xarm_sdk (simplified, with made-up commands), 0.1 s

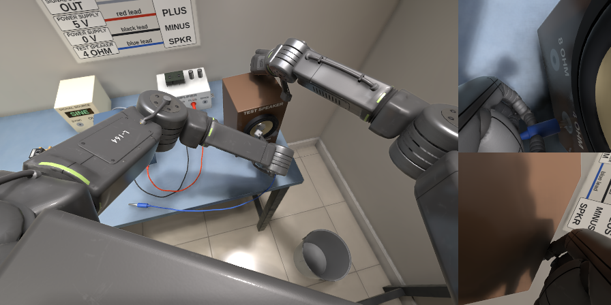R 689 56 1037, 78 -22 -58, 11 97 -22, 61, tips 13 -11 103, 12 89 104, 6 37 62, -8 34 55, -18 33 50. L 540 -10 836, 87 -22 -45, 33 -43 84, 2, tips 13 -28 90, 15 -49 92, 6 -38 53, -9 -36 47, -18 -35 43. Base. Head 16 58. Camera 119 17 1464, 51 14 -85, 27 -96 0
right.set_servo_cartesian([689.4, 55.6, 1037.5, -159.1, 51.3, -169.9])
right.set_gripper_position(640)
right.move_thumb(12.8, -10.5, 103.0)
right.move_index(12.0, 89.0, 103.7)
right.move_middle(5.5, 36.6, 62.4)
right.move_ring(-8.3, 34.2, 55.4)
right.move_little(-18.3, 33.3, 50.0)
left.set_servo_cartesian([539.5, -9.8, 836.1, 117.8, -17.4, 66.9])
left.set_gripper_position(22)
left.move_thumb(13.2, -28.3, 89.5)
left.move_index(15.3, -48.5, 91.6)
left.move_middle(5.6, -37.6, 52.5)
left.move_ring(-8.7, -35.9, 47.4)
left.move_little(-18.3, -34.8, 42.5)
base.move(0.0, 0.0, 0.0)
head.move(15.7, 58.0)

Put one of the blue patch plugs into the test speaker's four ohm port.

right.set_servo_cartesian([688.0, 55.3, 1034.6, -158.9, 51.2, -169.7])
right.set_gripper_position(639)
right.move_thumb(12.8, -10.8, 103.8)
right.move_index(13.1, 89.4, 104.1)
right.move_middle(5.6, 36.2, 61.9)
right.move_ring(-8.3, 34.1, 55.1)
right.move_little(-18.1, 33.3, 49.7)
left.set_servo_cartesian([551.6, -2.9, 837.3, 117.8, -17.5, 66.7])
left.set_gripper_position(0)
left.move_thumb(16.8, -45.1, 80.2)
left.move_index(19.3, -30.3, 79.5)
left.move_ring(-9.0, -35.3, 47.3)
left.move_little(-18.0, -34.8, 42.5)
base.move(0.1, 0.0, 0.0)
head.move(15.6, 58.0)
